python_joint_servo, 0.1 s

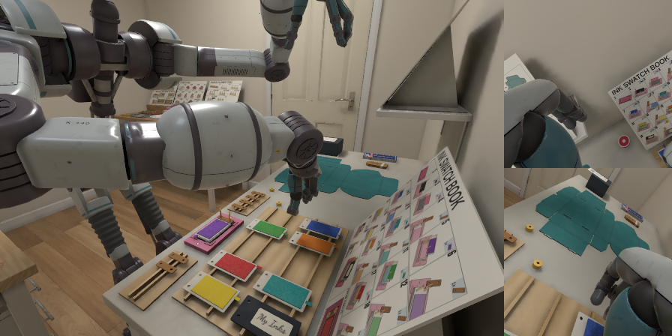R joints 92 25 -83 87 93 -56 -35, 703 97 76, -2 0 -100, 2 100 0, 34, tips 23 20 139, 23 95 141, 9 55 93. L joints 103 52 -46 118 68 -105 51, 660 240 496, 0 0 -100, -100 0 0, 119, tips 22 14 152, 30 -130 154, 6 -130 154. Torso joints 482. Base. Camera 906 -455 412, -51 78 -36, 84 54 -2
right.servo_j([1.604, 0.445, -1.448, 1.512, 1.615, -0.970, -0.614])
right.gripper.move(0.034)
right.move_thumb(0.023, 0.020, 0.139)
right.move_index(0.023, 0.095, 0.141)
right.move_middle(0.009, 0.055, 0.093)
left.servo_j([1.793, 0.916, -0.796, 2.052, 1.183, -1.837, 0.896])
left.gripper.move(0.119)
left.move_thumb(0.022, 0.014, 0.152)
left.move_index(0.030, -0.130, 0.154)
left.move_middle(0.006, -0.130, 0.154)
torso.move(0.482)
base.move(0.000, 0.000, 0.000)

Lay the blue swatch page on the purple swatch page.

right.servo_j([1.600, 0.372, -1.433, 1.374, 1.641, -0.981, -0.708])
right.gripper.move(0.035)
right.move_middle(0.009, 0.054, 0.094)
left.servo_j([1.792, 0.916, -0.795, 2.053, 1.184, -1.836, 0.897])
